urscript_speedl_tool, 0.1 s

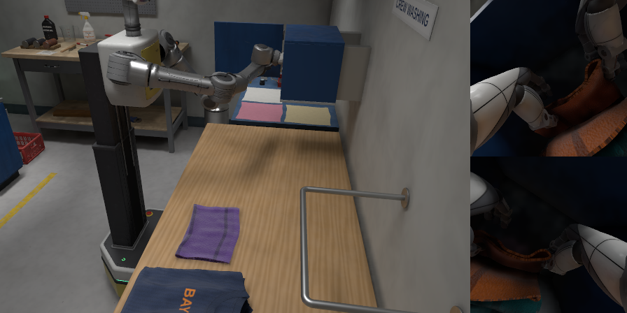R 339 522 1676, 67 74 -2, 73 -66 -17, 0, tips 17 44 135, 27 57 137, 5 47 132, -11 51 132. L 365 526 1806, 86 48 -17, -48 88 1, 45, tips 14 -20 134, 25 -81 135, 7 -82 135, -11 -82 131. Base. Camera 1749, 0 51 86, 100 -1 0

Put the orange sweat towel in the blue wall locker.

speedl(in_tool([0.000, 0.000, 0.000, 0.00, 0.00, 0.00]), a=5) # right
rq_move(255) # right
set_thumb([0.000, 0.000, 0.000]) # right
set_index([0.000, 0.000, 0.000]) # right
set_middle([0.000, 0.000, 0.000]) # right
set_ring([0.000, 0.000, 0.000]) # right
speedl(in_tool([-0.003, 0.017, 0.002, -0.22, -0.03, 0.01]), a=5) # left
rq_move(164) # left
set_thumb([0.000, 0.000, 0.000]) # left
set_index([0.000, 0.013, 0.000]) # left
set_middle([0.000, 0.020, 0.000]) # left
set_ring([0.000, 0.013, 0.000]) # left
set_base([0.000, 0.000, 0.00])
